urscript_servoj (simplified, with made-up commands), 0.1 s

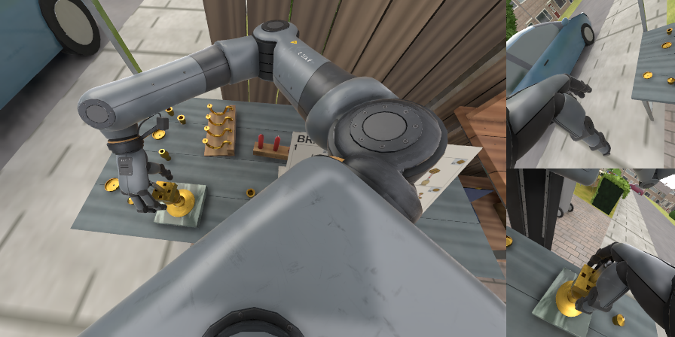R joints 75 38 -71 109 118 -74 -53, 364 60 151, -12 -12 -99, -72 69 0, 68, tips 17 4 124, 27 89 125, 6 89 125, -13 40 66. L joints -32 72 75 125 95 -97 13, 346 498 409, 0 0 -100, -100 0 0, 96, tips 17 13 122, 29 -106 123, 6 -107 125, -18 -107 121. Torso joints 597. Base. Head -39 64. Camera 98 -39 591, 34 -27 -90, -63 -78 0
right: servoj([1.3114, 0.6642, -1.2382, 1.9037, 2.0544, -1.2944, -0.9259])
right: rq_move(75)
right: set_thumb([0.017, 0.004, 0.124])
right: set_index([0.027, 0.089, 0.125])
right: set_middle([0.006, 0.089, 0.125])
right: set_ring([-0.013, 0.040, 0.066])
left: servoj([-0.5659, 1.2532, 1.3114, 2.1832, 1.6626, -1.6905, 0.2232])
left: rq_move(0)
left: set_thumb([0.017, 0.013, 0.122])
left: set_index([0.029, -0.106, 0.123])
left: set_middle([0.006, -0.107, 0.125])
left: set_ring([-0.018, -0.107, 0.121])
set_torso([0.597])
set_base([0.000, 0.000, 0.0000])
set_head([-0.6780, 1.1186])

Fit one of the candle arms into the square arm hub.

right: servoj([1.3306, 0.6636, -1.2121, 1.8997, 2.0768, -1.3159, -0.9108])
right: rq_move(77)
right: set_thumb([0.017, 0.005, 0.123])
right: set_index([0.028, 0.089, 0.125])
right: set_ring([-0.013, 0.041, 0.066])
set_base([0.000, 0.000, 0.0003])
